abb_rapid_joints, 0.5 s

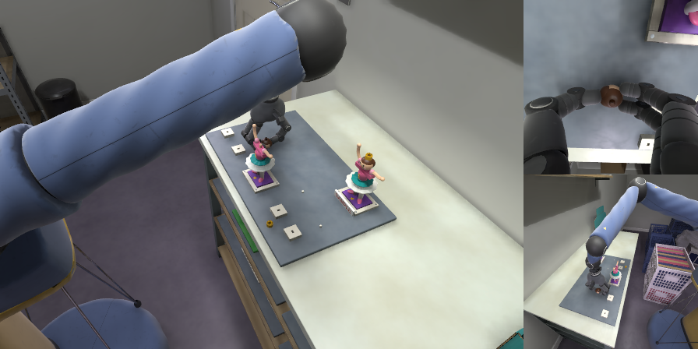R joints 109 14 -120 93 -64 18 -2, 795 8 26, -1 0 -100, -99 16 1, 25, tips 0 -25 157, 15 22 159, -15 23 159. Torso joints 600. Camera 252 -729 764, 42 59 -69, 82 -57 1
MoveAbsJ [109.4,14.2,-120.0,93.3,-63.9,17.8,-2.4], vmax, fine, tool0;
g_MoveTo 24.6;
Set_thumb [0.0,-24.6,157.5];
Set_index [15.2,22.0,159.4];
Set_middle [-15.2,23.0,159.1];
Set_torso [599.7];

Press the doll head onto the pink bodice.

g_MoveTo 9.0;
Set_thumb [0.0,-12.6,152.4];
Set_index [15.2,12.0,155.4];
Set_middle [-15.2,11.9,155.3];
